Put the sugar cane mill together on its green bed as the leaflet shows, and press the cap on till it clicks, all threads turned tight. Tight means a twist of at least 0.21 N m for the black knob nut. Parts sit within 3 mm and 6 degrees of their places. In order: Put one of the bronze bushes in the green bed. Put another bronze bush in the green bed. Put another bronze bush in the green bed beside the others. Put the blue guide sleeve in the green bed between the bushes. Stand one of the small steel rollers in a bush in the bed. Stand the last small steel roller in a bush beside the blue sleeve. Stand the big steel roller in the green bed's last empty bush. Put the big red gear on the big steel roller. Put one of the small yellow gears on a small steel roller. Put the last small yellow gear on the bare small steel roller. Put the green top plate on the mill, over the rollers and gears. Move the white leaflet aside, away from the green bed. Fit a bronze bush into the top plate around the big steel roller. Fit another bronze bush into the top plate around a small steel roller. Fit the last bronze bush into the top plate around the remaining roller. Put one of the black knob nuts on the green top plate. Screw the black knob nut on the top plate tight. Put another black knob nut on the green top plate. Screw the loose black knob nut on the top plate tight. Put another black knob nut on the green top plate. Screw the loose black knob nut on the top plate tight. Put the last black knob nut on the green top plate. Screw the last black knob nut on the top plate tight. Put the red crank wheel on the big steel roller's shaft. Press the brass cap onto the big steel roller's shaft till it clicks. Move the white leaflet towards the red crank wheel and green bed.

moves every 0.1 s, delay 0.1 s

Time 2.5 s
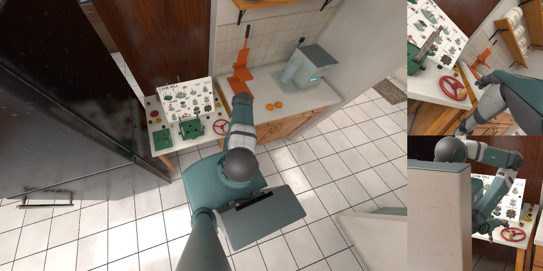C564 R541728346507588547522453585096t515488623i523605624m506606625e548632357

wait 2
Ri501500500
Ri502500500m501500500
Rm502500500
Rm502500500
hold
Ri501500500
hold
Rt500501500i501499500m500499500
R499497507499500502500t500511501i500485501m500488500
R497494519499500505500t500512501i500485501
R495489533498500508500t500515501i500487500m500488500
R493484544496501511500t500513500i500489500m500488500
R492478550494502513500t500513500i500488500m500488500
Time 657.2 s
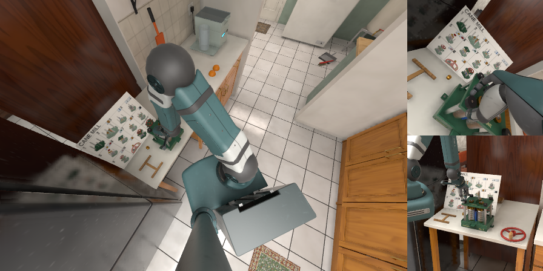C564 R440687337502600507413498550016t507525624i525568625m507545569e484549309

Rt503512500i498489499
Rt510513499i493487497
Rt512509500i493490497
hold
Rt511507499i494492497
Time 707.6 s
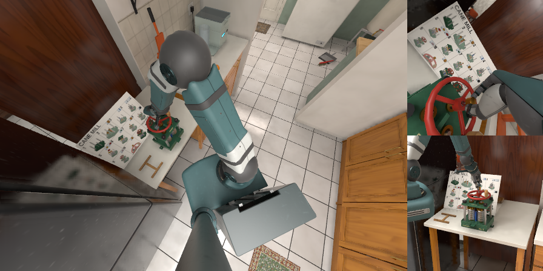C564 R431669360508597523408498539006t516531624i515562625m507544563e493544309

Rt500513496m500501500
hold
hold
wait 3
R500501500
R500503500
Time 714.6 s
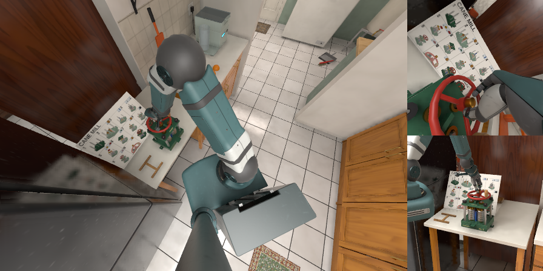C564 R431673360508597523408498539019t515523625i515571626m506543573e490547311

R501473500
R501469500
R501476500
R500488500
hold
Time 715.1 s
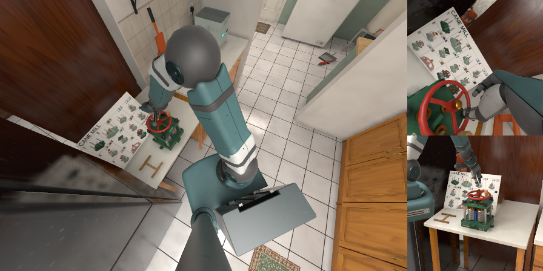C564 R431661360508597523408498539018t515523625i515571626m506543574e497540305

hold
hold
Rt500499500i500502500m500500501
Rt499492501i501510501m500501509
Rt499479501i503521502m499513534
Rt500473500i507529499m498544548
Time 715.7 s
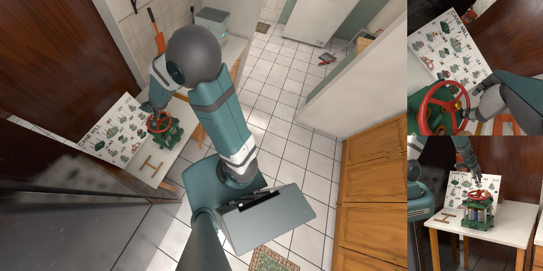C564 R431661360508597523408498539025t515519625i516577626m506543579e497540305

Rt501473497i505521498m499558540
Rt501482497i506515497m501544518
Rm502524501
Rt500496499m502512499
Rm501508500
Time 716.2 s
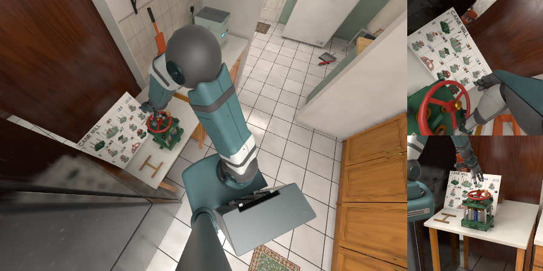C564 R431661360508597523408498539096t516488623i524605624m506600625e497540305

hold
R495499497498500499500t500511501i500486501m500487500
R485497490495500498500m500488500
R472495482492499497500t500514501i500487500m500488500
R461494475490499496500t500512500i500489500m500488500
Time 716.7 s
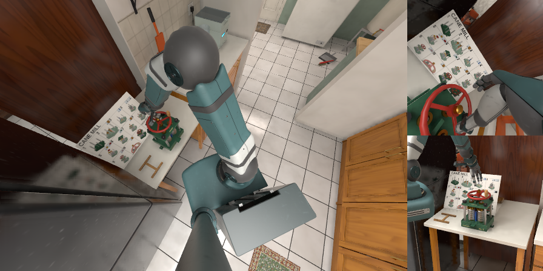C564 R427660358509598519408501539081t516498624i524593626m506595625e496541305

R455494471488500495500t500513500i500488500m500488500
R452493468488500494500t500512500i500488500m500488500
R453493468489501493500t500512500i500489500m500488500
R455494469490501493500t500511500i500495500m500489500
R459495472492502494500i500495500m500495500
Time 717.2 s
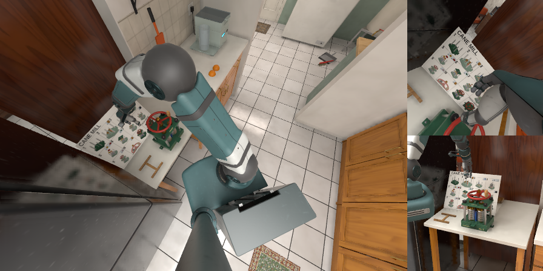C564 R405657343520598499409519537046t515515625i524576625m506578625e485546302

R466495477494502495500t500502500i500497500m500497500
R477496484496501497500i500498500
R490498492t500504499i500497499m500496499
Rt500502500i500498500m500499500
R501500499500500500500t500507499i500496499m500497499
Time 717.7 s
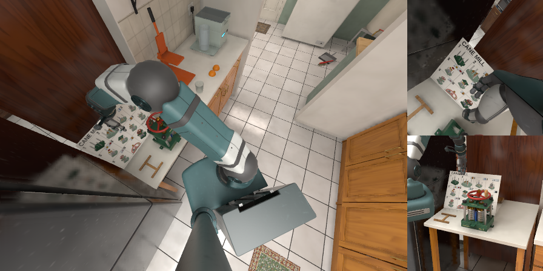C564 R393655334526596491411528537034t516522624i524571625m506571625e476552301

Rt500499500i500501500m500501500
hold
B503500500
B513500500
B528500500
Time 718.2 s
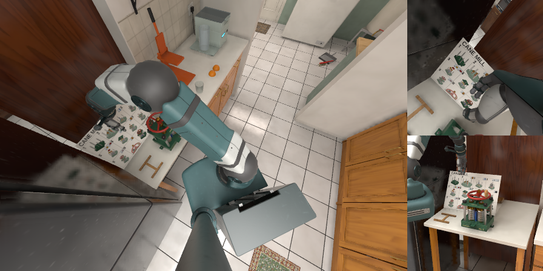C564 R393655334526596491411528536035t515522624i524572625m506572625e476552301

B542500500
B552500499
R499501502 B559500499
B564500500
B563500500
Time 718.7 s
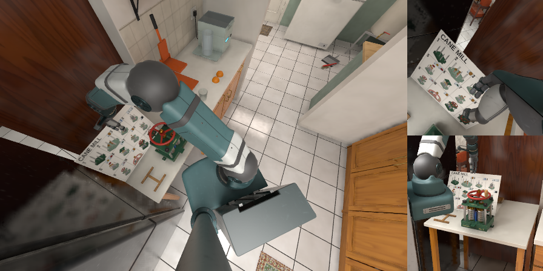C564 R393655334526596491411528536035t515521624i524572625m506572625e476552301

B559500500
B551500500
B540500500
B526500500
B512500500
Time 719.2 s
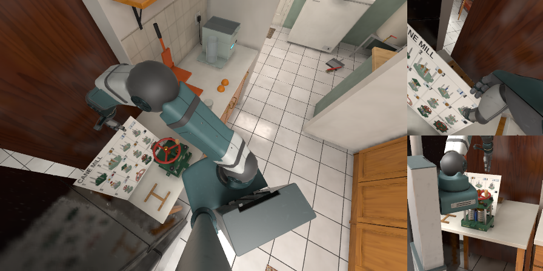C564 R393655334526596490411528536035t515521624i524572625m506572625e477552298

hold
hold
hold
hold
R489500494498501498500
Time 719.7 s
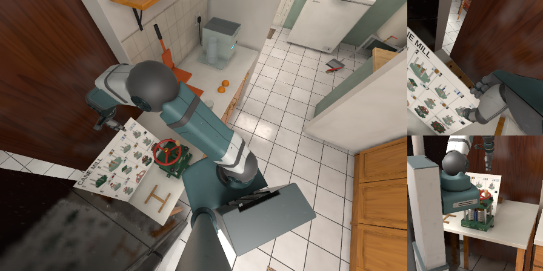C564 R393655334526596491411528536035t515521624i524572625m506572625e476552300

R477499484495503495500
R464499475494503492500
R455500471493503491500
R455502470494503491500
R461504472495503491500
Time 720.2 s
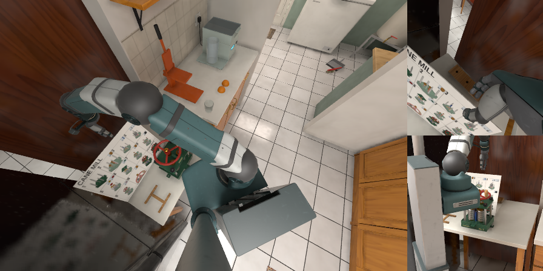C564 R378655323537591481417541537035t515521624i524572625m506572625e465563299

R475509477497503494500
R487513483498502496500
R497511491
R502507496
R502503499
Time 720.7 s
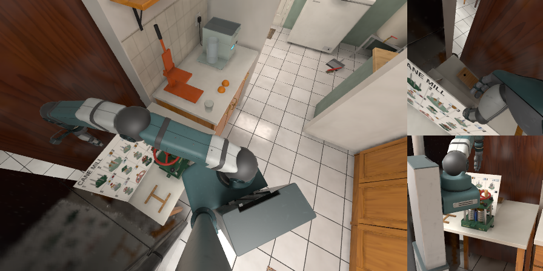C564 R369660314544586475422550538035t515521624i524572625m506572625e454582297

hold
hold
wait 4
R503505499
R506510497500499500500
R509514495
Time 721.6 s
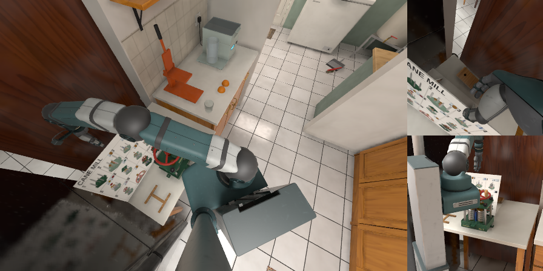C564 R370661314544587476422550538035t515521624i524572625m506572625e455581297

R509515495
R508514496
R507512497
R505509498
R504506499
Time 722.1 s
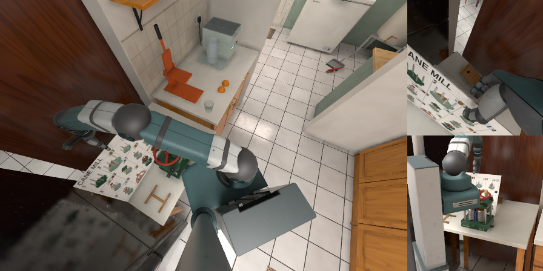C564 R374668312544587476422550537035t515521624i524572625m506572625e456578296

R502503499
hold
R500500500
hold
Rt500504500i500496500m500496500
hold
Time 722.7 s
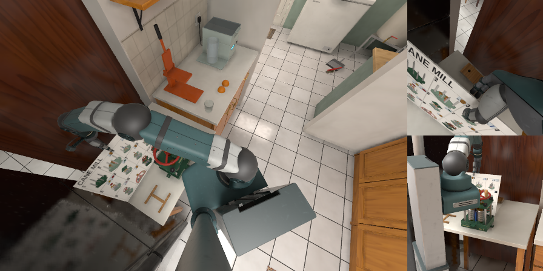C564 R375670311544587476422550537035t515521624i524572625m506572625e456578296

Rm500496500
Rt500503500i500496500m500496500
Rt500503500m500496500
Ri500496500m500496500
Rt499503500i500496500m500496500
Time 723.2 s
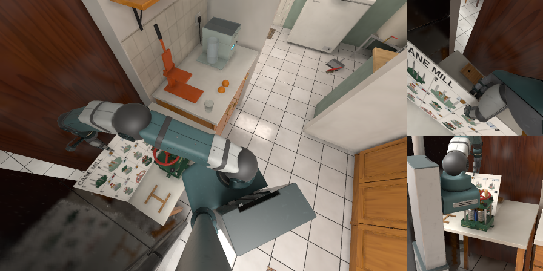C564 R375670311544587476422550537023t516527624i524565625m506565625e456578296

Rt499503500m500496500
Rt500503500i500496500m500496500
Rt500504500i500496500m500496500
Ri500496500m500496500
Rt500504500i500496500m500496500
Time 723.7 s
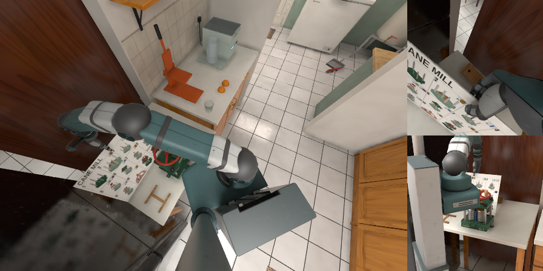C564 R375670311544587476422550537013t515531624i524560625m506559625e456578296

Rt500504500i500496500m500496500
Ri500496500m500496500
Rt500504500i500496500m500496500
Rt500504500i500496500m500496500
Rt500504500i500495500m501500500
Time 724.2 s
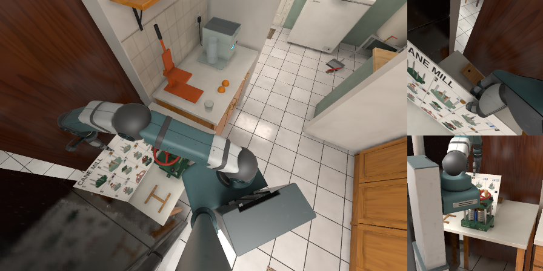C564 R374670311544587476422550537003t515536624i524554625m506554625e456578296

Rt500504500m500501500
Rt501508497i499497498m499496497
Rt502517493i497492496m499491496
Rt503524489i496488494m499487494
hold
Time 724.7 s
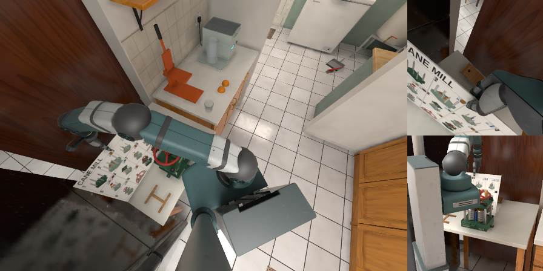C564 R375670311544587476422550537000t516540624i524553625m507553625e456578296

Ri497488495
hold
hold
R503498499500499501500
R506496498501499502500
R510493496501500504500
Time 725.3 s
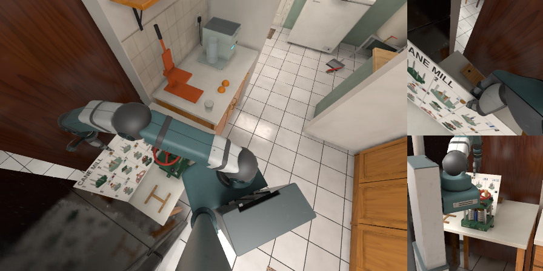C564 R376669311543587477421549537000t516540624i523552625m508552625e457575295

R514491494501501506500
R518490492502501508500
R520489491502501509500
R521489491502501509500
R521489491502501508500
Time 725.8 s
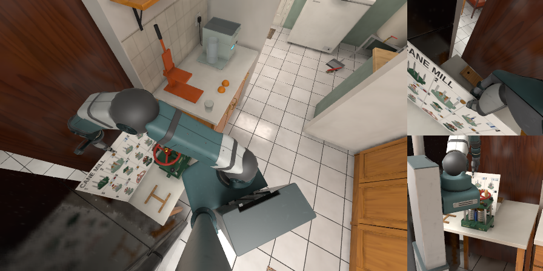C564 R384665307530593479415536539000t516540624i523552625m508552625e467559292

R520487492501500508500
R517484492501500507500
R510480495
R505477500500500501500
R505480508
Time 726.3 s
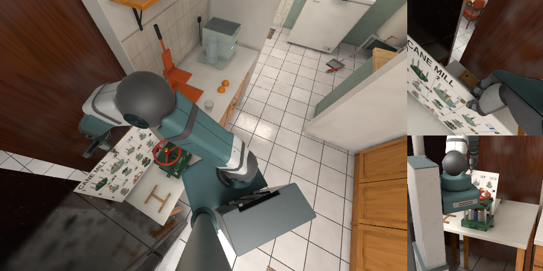C564 R390658305520596481412527540000t516540624i523552625m507552625e475549290

R509486514501500499500
R513493519501500499500
R514496522501501499500
R514498522501501499500
R514498522502500499500
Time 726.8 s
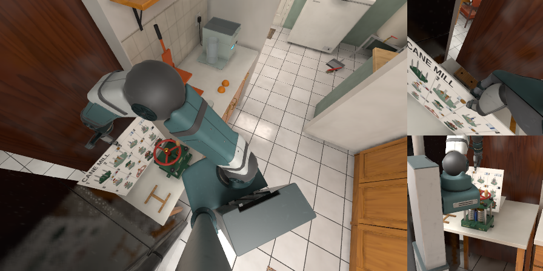C564 R396653314521596483413527542000t516540624i523552625m507552625e482545292

R514498522502500499500
R514497523
R514498522501501499500
R514499522501501499500
R514500522502500499500
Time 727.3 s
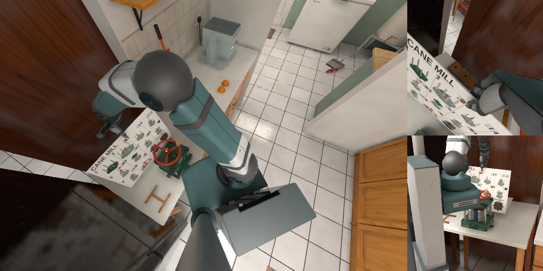C564 R402652324522596485414527543000t516540624i523552625m507552625e484544295

R514500523502500499500t501523490
R515500523502500499500
R515500522
R514500522502501499500
R514501522
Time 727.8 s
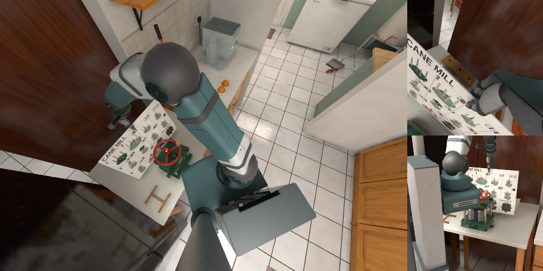C564 R410653335524596488414527544000t516540624i523552625m508552625e487543298

R512507519501500499500
R509513514501500499500
R504519509500500499500
R499522505500500498500
R491519506498500496500
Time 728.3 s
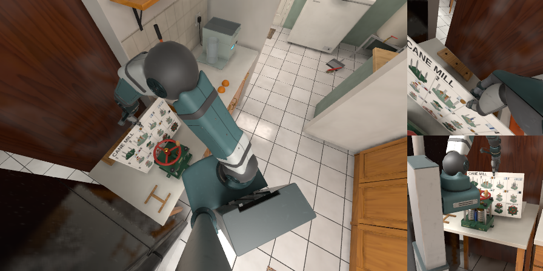C564 R414659342525596489415528545000t516540624i523552625m507552625e486545302

R484514509496500494500
R480510511496500493500
R480509512496500493500
R481509511496500492500
R482509510496501492500
